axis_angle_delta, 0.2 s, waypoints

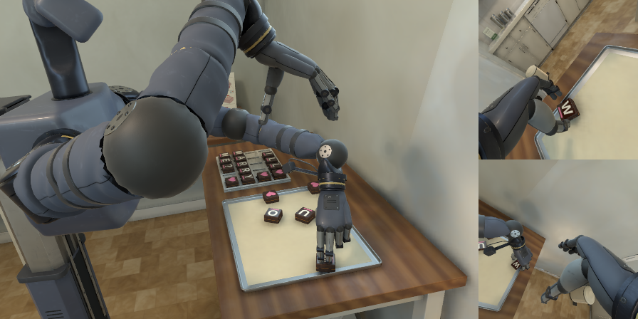R 489 -142 408, 0 0 -100, 100 0 0, 96, tips 15 -12 123, 21 106 124, 4 106 125, -13 107 122, -28 104 102. L 557 -85 56, 0 0 -100, 27 96 0, 52, tips 15 -13 124, 23 -81 126, 7 -81 126, -10 -40 66, -22 -39 60. Camera 374 -742 601, 1 91 -41, 99 -5 -10

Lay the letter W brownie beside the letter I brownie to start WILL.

right position: 0.0 0.1 0.0
left position: 0.0 -0.1 0.0; rotation: -0.41 -0.85 -0.33 0.1; gripper: 5.3; thumb: 0.0 0.0 0.0; index: 0.0 0.0 0.0; middle: 0.0 0.0 0.0; ring: 0.0 0.0 -0.1; little: 0.0 0.0 0.0
